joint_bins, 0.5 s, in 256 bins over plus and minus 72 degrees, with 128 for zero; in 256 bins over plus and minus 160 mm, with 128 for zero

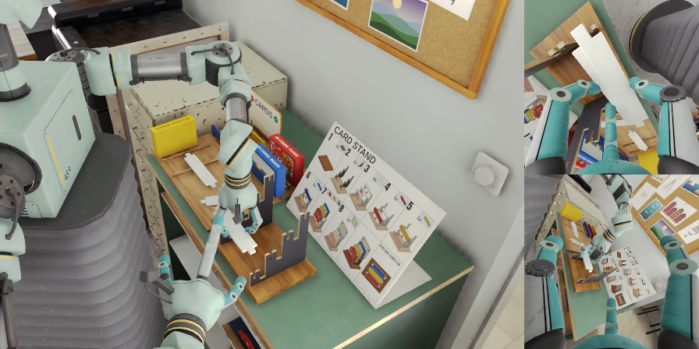R joints 23 55 -2 103 164 -93 44, 423 -252 365, 8 99 -11, 97 -5 25, 142, tips 0 -82 147, 71 41 147, -71 41 147. L joints 91 17 -105 102 115 -90 145, 454 32 147, -1 1 -100, -84 -55 0, 42, tips 0 37 147, 21 -14 145, -20 -14 145. Torso joints 453. Base. Camera 527 -798 1017, -2 76 -64, 100 3 1

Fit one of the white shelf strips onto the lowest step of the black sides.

128 128 128 128 128 128 128 255 128 128 128 128 128 128 128 128 128 120 126 126 123 119 132 125 47 128 128 128 128 128 128 128 128 128 128 128 128 128
